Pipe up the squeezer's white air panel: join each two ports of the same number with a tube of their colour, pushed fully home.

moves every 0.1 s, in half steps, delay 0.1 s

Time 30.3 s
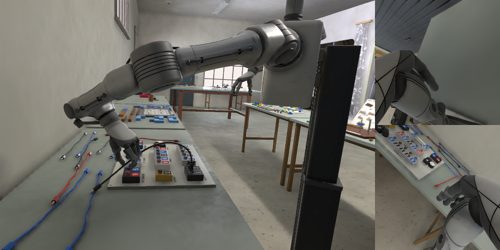C511 R589523644500600500407500463104t509490633i525612635m507613635r489613631e674431612 L451575445512598515420500561012t516469622i518429624m507453581r489457571e483495398

L430518504477542525500
L443520502480538523500
L458530501486530521500
L472538503490522516500
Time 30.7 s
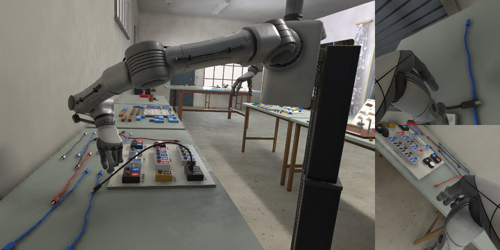C511 R590523644500600500407500463104t509490633i525612635m507613635r489613631e674431612 L436579445498600498442500581012t516469622i518429624m507453581r489457571e475493412

L487538502494514510500
L498530501
L502518499499502503500
hold
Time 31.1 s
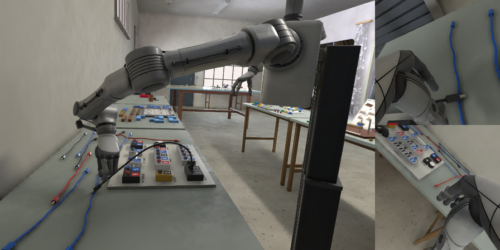C511 R589523644500600500407500463104t509490633i525612635m507613635r489613631e674431612 L433587445492600494448501586012t516469622i518429624m507453581r489457571e475496417

hold
hold
hold
L502504499504498494500
L502508499507498487500
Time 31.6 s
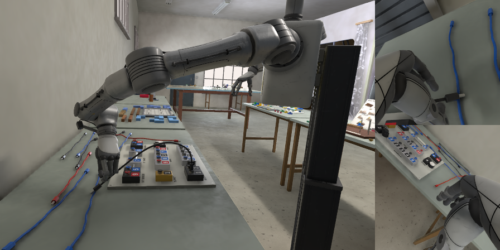C511 R590523644500600500407500463104t509490633i525612635m507613635r489613631e674431612 L433587445491599494449500586012t516469622i518429624m507453581r489457571e475497417

L502514499507498487500
L502516499504498491500t500499500i500502500
L504514500t500498499i500502499
L505510502502500499500t501490497i502510496m500500497r500500498
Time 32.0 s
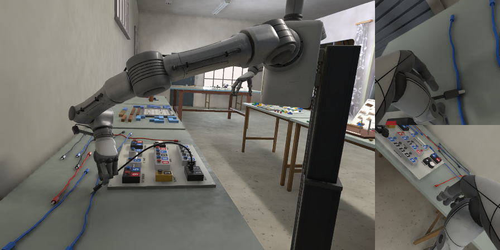C511 R589523644500600500407500463104t509490633i525612635m507613635r489613631e674431612 L433590446500600498447501585012t516469622i518429624m507453581r489457571e475499419

Lt500498500i500502500m499500500r500499500
Lt500495500i501505499m500500499r500500499
Lt501490497i502510496m500500497r500500497
L501500497t500500501i500501501m500500501r500500501
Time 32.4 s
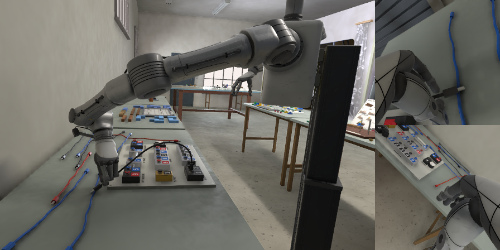C511 R590523644500600500407500463104t509490633i525612635m507613635r489613631e674431612 L434591446500600499447501585004t517464621i519434622m507453579r489456571e475500420

Lt500500502i499500503
Lt500500502i499500503
Lt500497501
Lt501495500i501505500
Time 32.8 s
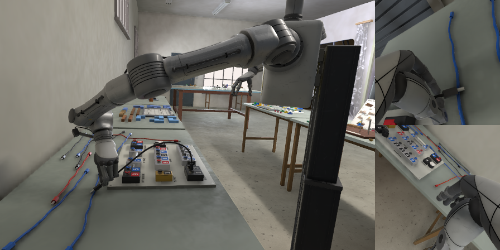C511 R589523644500600500407500463104t509490633i525612635m507613635r489613631e674431612 L434592446500600499447501585000t518461622i519438624m507454580r489456572e475500420

Lt501495500i501505500
Lt501495500i501506500
Lt501497499i500502499
Lt502488495i502512494m500500498r500500498
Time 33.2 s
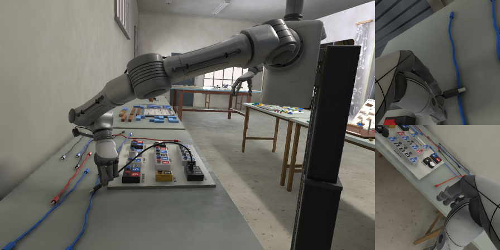C511 R590523644500600500407500463104t509490633i525612635m507613635r489613631e674431612 L434591446500600499447501585000t518458624i519440625m507453580r489456572e475500420

Lt503478490i504521487m500500497r500500497
Lt504472485i506527482m500500496r500500497
Lt503473485i505526482m500500496r500500497
Lt504473485m500500497r500500497
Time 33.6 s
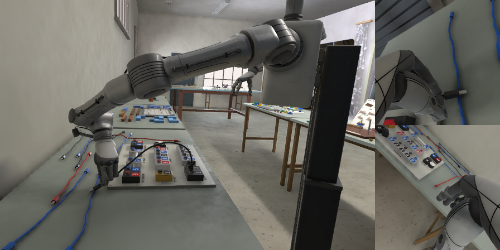C511 R589523644500600500407500463104t509490633i525612635m507613635r489613631e674431612 L434592446500600499447501585000t518457623i519441625m507453577r489456569e475500420

Lt504473486m500500497r500500497
Lt503473486m500500497r500500497
Lt503473486m500500497r500499497
Lt503473485m500500497r500499497
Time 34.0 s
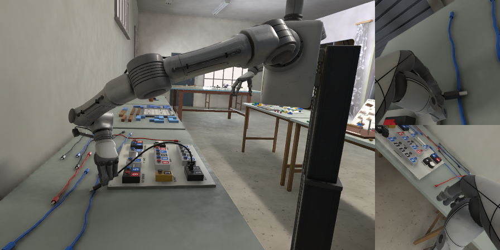C511 R589523644500600500407500463104t509490633i525612635m507613635r489613631e674431612 L434592446500600499447501585000t518457623i519441625m507453573r489456565e475500420

Lt503473485m500500497r500499497
L503498496t503473485m500499497
Lt503473486r500499498
Lt503473486m500499499
